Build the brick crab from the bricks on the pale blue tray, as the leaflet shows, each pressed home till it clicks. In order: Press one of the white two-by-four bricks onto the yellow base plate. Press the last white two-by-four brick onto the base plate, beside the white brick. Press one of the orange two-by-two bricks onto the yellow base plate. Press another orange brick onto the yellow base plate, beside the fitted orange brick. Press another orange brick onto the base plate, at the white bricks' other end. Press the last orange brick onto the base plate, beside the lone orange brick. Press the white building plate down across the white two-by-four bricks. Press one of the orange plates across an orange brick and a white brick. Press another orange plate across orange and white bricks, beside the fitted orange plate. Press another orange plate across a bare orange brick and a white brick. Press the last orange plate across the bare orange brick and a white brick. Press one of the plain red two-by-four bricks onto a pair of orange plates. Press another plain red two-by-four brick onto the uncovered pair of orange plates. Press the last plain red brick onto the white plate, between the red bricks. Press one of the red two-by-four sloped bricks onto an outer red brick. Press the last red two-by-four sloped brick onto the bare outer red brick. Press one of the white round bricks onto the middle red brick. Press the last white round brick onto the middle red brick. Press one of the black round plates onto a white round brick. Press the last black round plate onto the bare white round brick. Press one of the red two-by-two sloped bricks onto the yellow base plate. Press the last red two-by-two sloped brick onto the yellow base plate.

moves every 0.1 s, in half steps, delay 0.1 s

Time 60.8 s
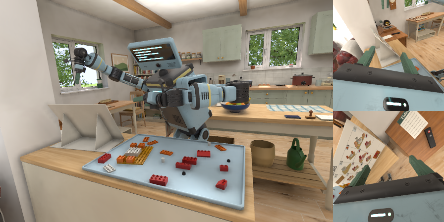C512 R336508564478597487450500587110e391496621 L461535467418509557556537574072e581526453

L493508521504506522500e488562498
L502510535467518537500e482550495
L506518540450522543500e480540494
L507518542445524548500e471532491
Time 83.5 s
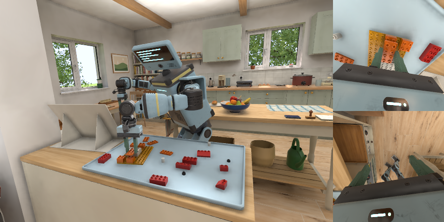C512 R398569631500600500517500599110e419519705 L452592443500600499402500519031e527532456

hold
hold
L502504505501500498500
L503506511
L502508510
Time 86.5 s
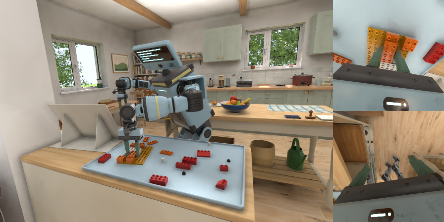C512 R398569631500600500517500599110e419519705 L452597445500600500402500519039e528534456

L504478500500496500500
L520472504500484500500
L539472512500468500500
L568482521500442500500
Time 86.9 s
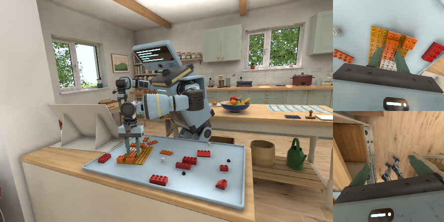C512 R398569631500600500517500599110e419519705 L454593446500600500401500514039e530532455

L596494529500418500511
L612502533500404500500
L614506534500402500500
L604516531500410500500
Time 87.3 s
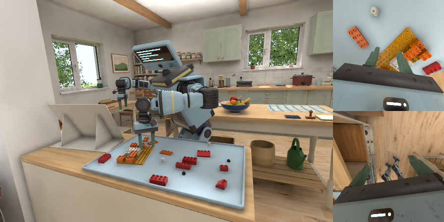C512 R398569631500600500517500599110e419519705 L473590451500600500409500459050e549531456

L588524527500424500500
L559524518501450498500
L529516509501474498500
L509508505500490500500
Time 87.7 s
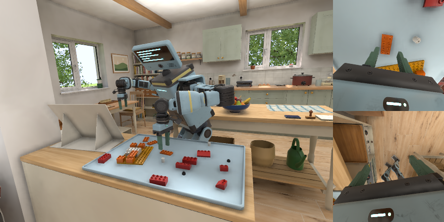C512 R398569631500600500517500599110e419519705 L491594457500600499444499417050e567530461

L502504501
hold
hold
L502514501
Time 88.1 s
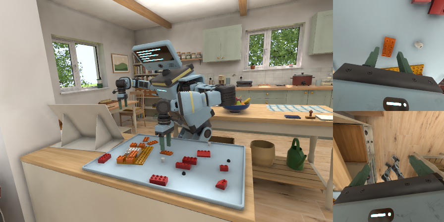C512 R398569631500600500517500599110e419519705 L492595458500600499448499415050e568529461

L503528499502498501500
L503532499
L501526498500500500492
L500518500
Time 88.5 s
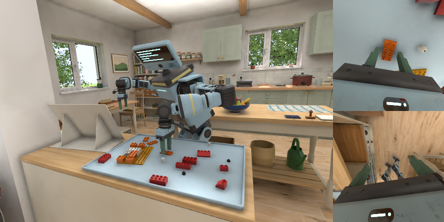C512 R398569631500600500517500599110e419519705 L493601458500600500449500414050e568530461

L500510500
hold
L500500500500500500460
L500500500500500500460
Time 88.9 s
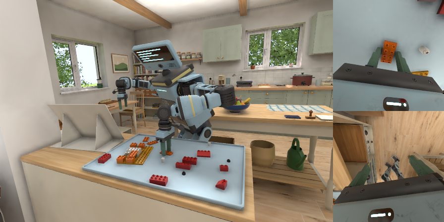C512 R398569631500600500517500599110e419519705 L493602457500600500449500414035e568530461

L500500500500500500490
L500500500500500500490
L500498500500500500490
L497490501
L494480499500504500500
L480460496500514500500
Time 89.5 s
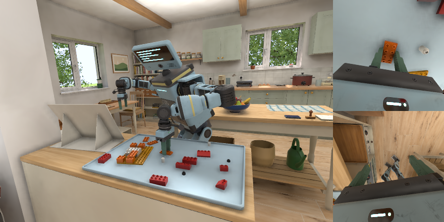C512 R398569631500600500517500599110e419519705 L493601457500600500449500414031e568530461

L459446492500528500500
L429452485501548498500
L403466478501564498500e403500473
L388482476500572500500
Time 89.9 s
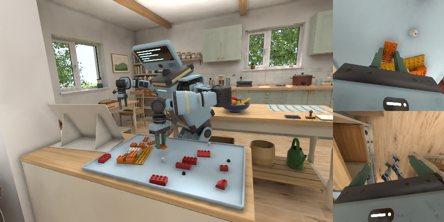C512 R398569631500600500517500599110e419519705 L484592455500600500431500427031e560531458

L383490476499576502500
L384502479500578500500
L385504477500576500500
L399510480499568502500
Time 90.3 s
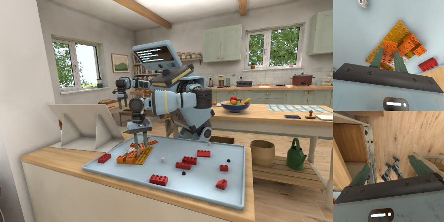C512 R398569631500600500517500599110e419519705 L459590450500600501403501476031e535531455

L420516484499554502500
L449518489499534502500
L476514494499518502500e472498505
L493508496
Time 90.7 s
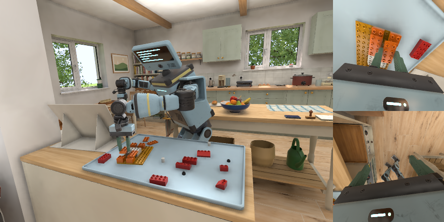C512 R398569631500600500517500599110e419519705 L441592447500600501401500516031e517533458

L498502499
hold
hold
L499502502
L501504503
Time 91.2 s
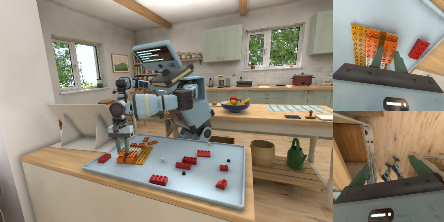C512 R398569631500600500517500599110e419519705 L440593446500600500402500519031e516532458

L500506504500502500500
L501508503
L501510503
L501510503
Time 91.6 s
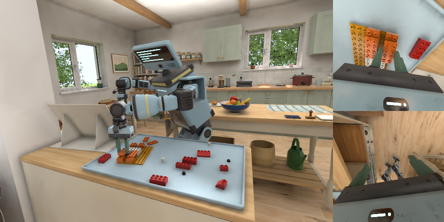C512 R398569631500600500517500599110e419519705 L440594447500600500402500520031e516533458

L502508501
L502504501
L500502500
L497502501
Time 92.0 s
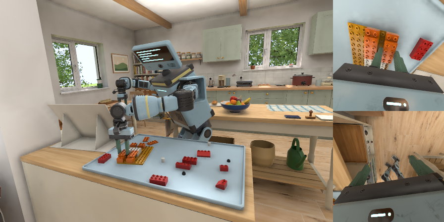C512 R398569631500600500517500599110e419519705 L440596447500600500402499520031e516533458

L497506501
L500510500
L500520500
L500528500
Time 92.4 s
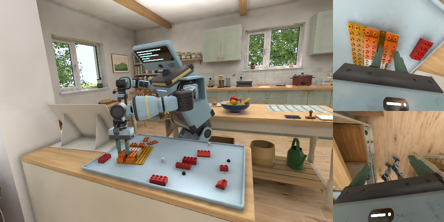C512 R398569631500600500517500599110e419519705 L440596447500600500402500520031e516533458

L500526500501500498500
hold
hold
L500516500
L500508500
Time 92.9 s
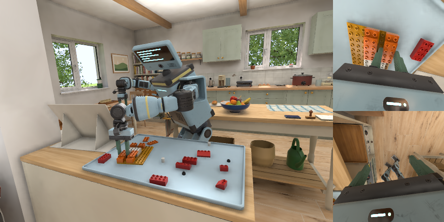C512 R398569631500600500517500599110e419519705 L440597447500600500402500519031e516534458

L500504500
L500502500501500498515
L500502500500500500508
hold
